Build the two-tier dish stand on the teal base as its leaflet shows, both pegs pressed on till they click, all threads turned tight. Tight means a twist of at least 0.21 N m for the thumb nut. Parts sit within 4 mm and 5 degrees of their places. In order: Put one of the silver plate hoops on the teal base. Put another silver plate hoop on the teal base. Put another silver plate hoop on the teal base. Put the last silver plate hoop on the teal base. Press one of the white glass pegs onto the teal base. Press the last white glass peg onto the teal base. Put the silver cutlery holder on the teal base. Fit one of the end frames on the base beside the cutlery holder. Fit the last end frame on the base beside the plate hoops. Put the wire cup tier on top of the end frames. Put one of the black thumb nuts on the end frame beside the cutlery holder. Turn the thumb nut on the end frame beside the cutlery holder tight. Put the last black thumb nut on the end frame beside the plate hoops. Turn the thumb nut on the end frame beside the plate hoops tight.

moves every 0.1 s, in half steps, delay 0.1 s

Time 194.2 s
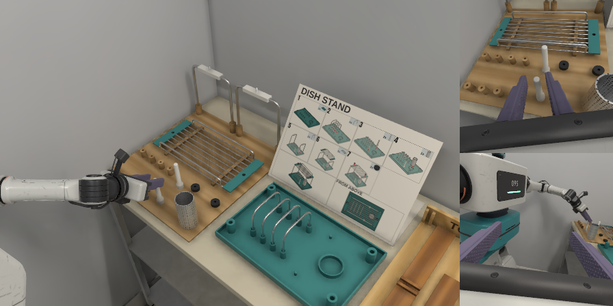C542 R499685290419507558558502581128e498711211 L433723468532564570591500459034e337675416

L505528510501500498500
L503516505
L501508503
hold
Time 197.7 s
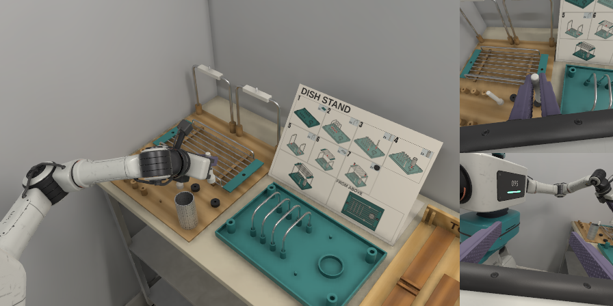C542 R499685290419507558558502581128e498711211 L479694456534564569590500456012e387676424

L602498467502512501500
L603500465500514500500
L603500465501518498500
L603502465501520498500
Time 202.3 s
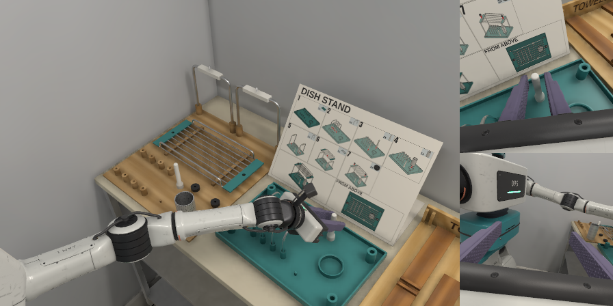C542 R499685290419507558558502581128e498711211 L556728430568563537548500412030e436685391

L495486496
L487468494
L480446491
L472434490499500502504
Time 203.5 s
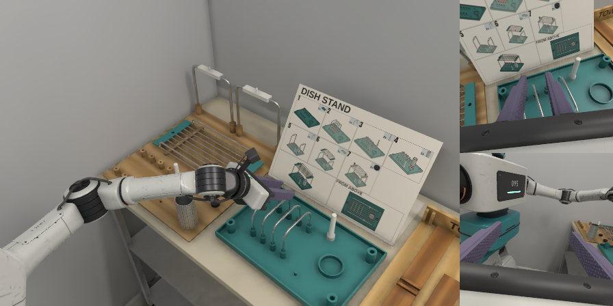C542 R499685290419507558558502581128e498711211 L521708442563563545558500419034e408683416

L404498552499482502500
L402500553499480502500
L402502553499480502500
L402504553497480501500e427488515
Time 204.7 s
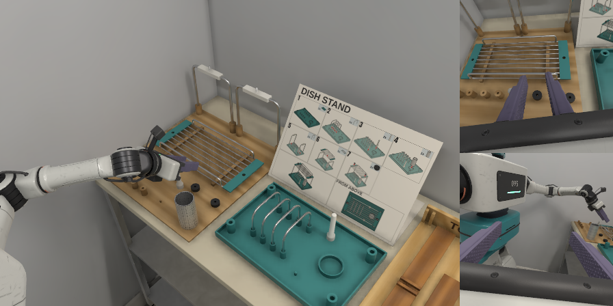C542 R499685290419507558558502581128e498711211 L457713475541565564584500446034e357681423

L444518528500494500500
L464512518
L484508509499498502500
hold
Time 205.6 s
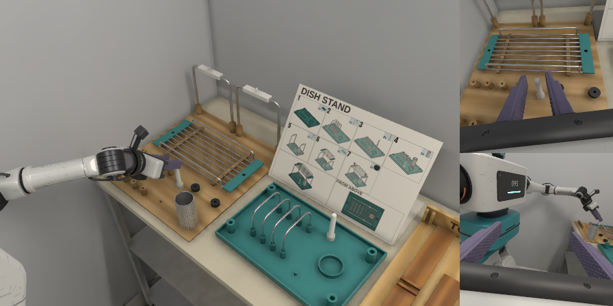C542 R499685290419507558558502581128e498711211 L446717481538565566586501450034e347679420

L506538513
L508544515
L508538513
L506528508
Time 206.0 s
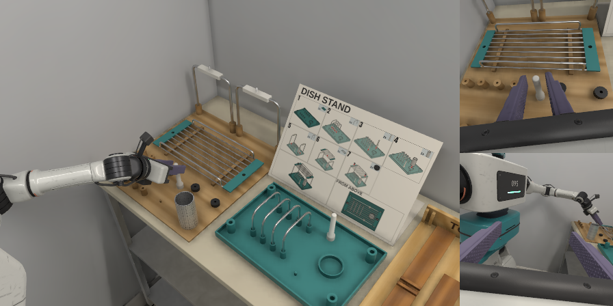C542 R499685290419507558558502581128e498711211 L447725484538565566586501450034e349681420

L504518506501500498500
L501510503
hold
L500500500
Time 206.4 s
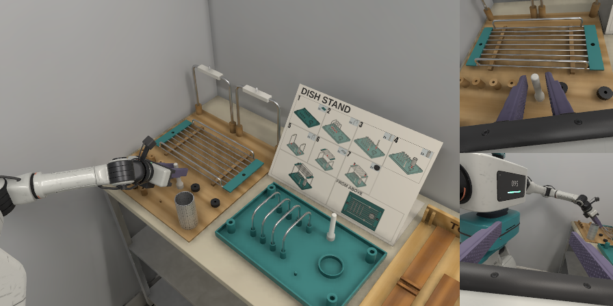C542 R499685290419507558558502581128e498711211 L448729485538565566586500450034e350682421

hold
L500500500500500500466
hold
hold
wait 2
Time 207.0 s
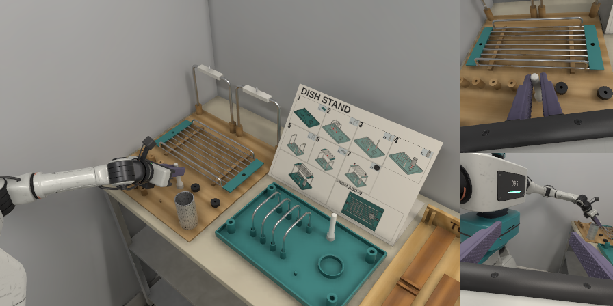C542 R499685290419507558558502581128e498711211 L448729485538565566586500450013e350682421

hold
L500490500
L500476500
L506464494
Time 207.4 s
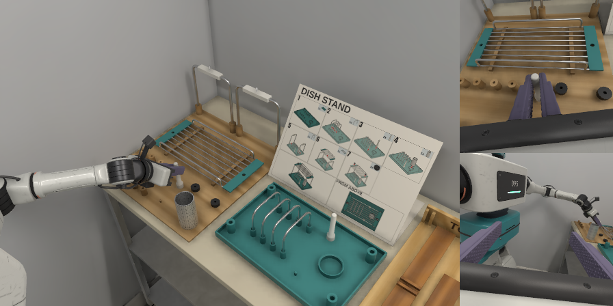C542 R499685290419507558558502581128e498711211 L448727485538565566586500450012e350682421

L518458483500502500500e513490504
L534452467500504500500e523490508
L551448450500506500500
L558448440500508500500
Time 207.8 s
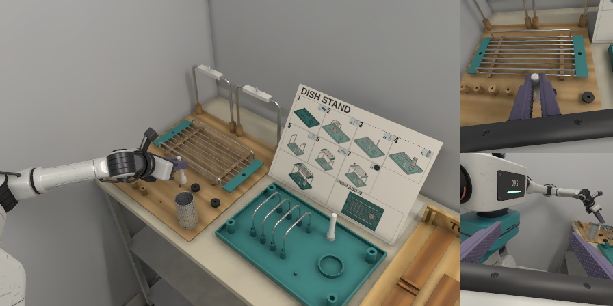C542 R499686290419507558558502581128e498711211 L453718479540565565585500448012e352680422

L557448443500506500500
L548458453500506500500
L534470467
L519482481500502500500
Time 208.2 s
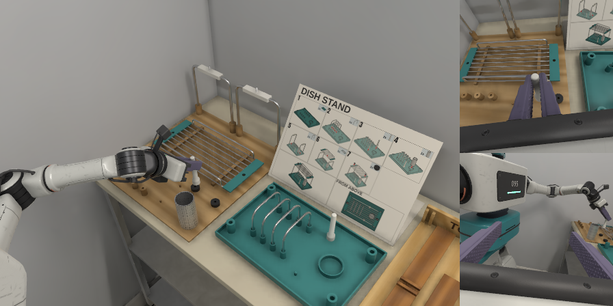C542 R499685290419507558558502581128e498711211 L465707468543565563583500444012e362680424

hold
hold
hold
L510498489498502499500
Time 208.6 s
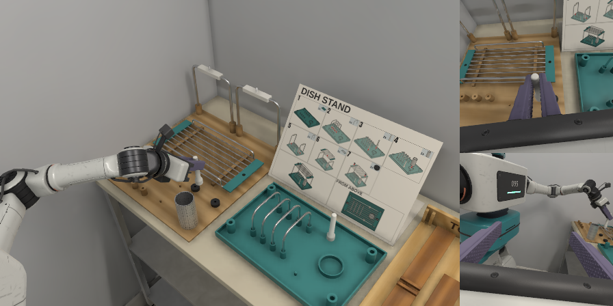C542 R499685290419507558558502581128e498711211 L467706466543565563582500443012e365680424

L525492475498504499500
L542488457500506500500
L557486443500508500500
L567486434500510500500
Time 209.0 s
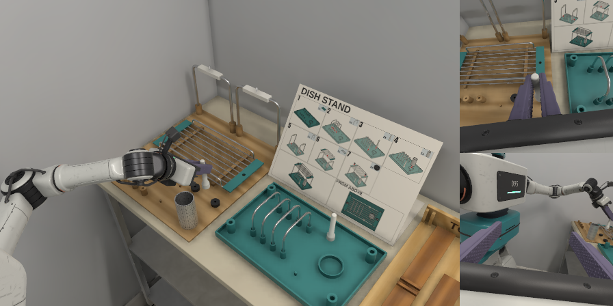C542 R499685290419507558558502581128e498711211 L474704459545565561580500440012e369681424

L571486429500510500500e569496496
L574490426500512500500e568492493
L574492424500514500500
L574496424500514500500
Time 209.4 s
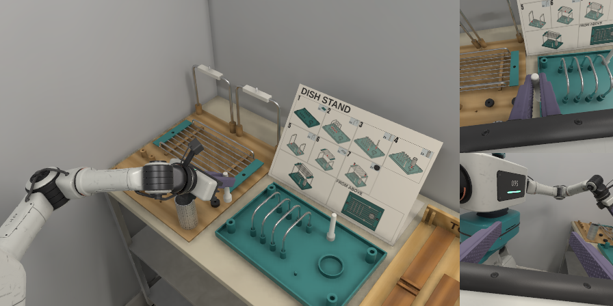C542 R499686290419507558558502581128e498711211 L490701443550565557575500434012e384680424

L574496424501514498500
L574498426501514498500
L574500424500516500500
L574502424500516500500
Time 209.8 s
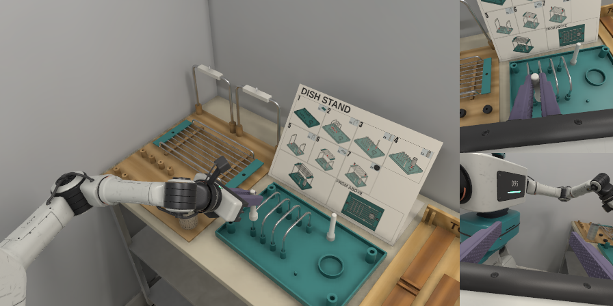C542 R499685290419507558558502581128e498711211 L506701427556565551567500426012e400680420

L574502426500514500500
L572510425501514498500
L569524428501516498500
L552554446500516500500
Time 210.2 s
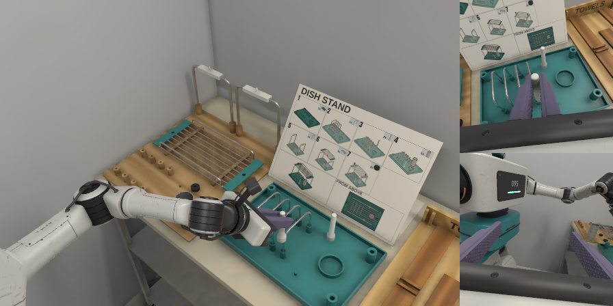C542 R499685290419507558558502581128e498711211 L523703410561565545559500419012e415680412

L535576465498516499500
L517578482499512497500
L504564493501508498500
L499548497
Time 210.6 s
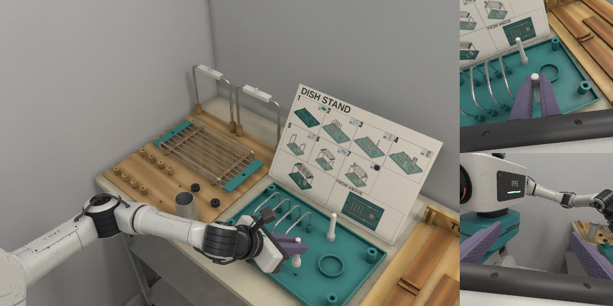C542 R499685290419507558558502581128e498711211 L530718403566565538551500414012e419687408

L500532500
L499516502
hold
hold
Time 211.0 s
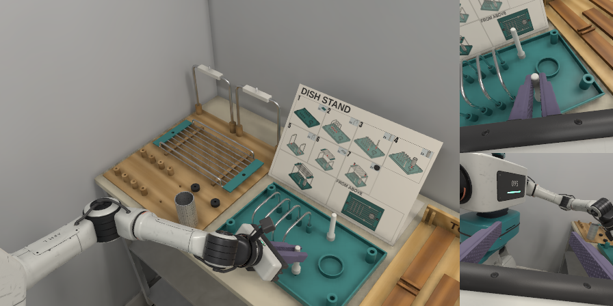C542 R499685290419507558558502581128e498711211 L530724403566565538550500413012e417691408

hold
L500504500
L499510497
L499514497
L500514500
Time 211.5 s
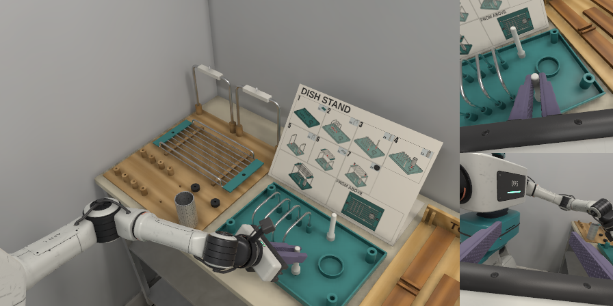C542 R499685290419507558558502581128e498711211 L529725403566565538550500413012e417692408

L500516500
L500518500
L500520500e497502501
L500524500e497502501
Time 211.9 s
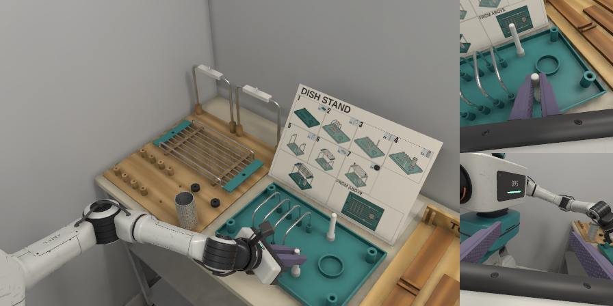C542 R499685290419507558558502581128e498711211 L529727403566564538550500413012e417693408

L500528500
L500530500
L500520500
L500514500
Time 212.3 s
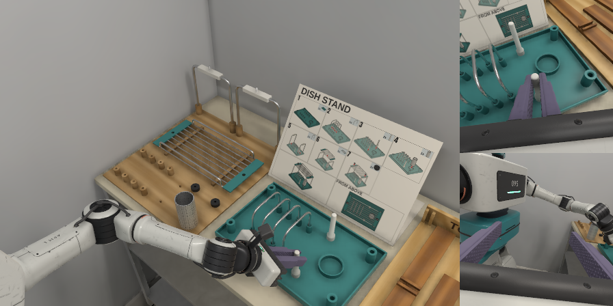C542 R499685290419507558558502581128e498711211 L529728403567564538550500413013e416693408

L500508500
L500504500
L500502500
hold
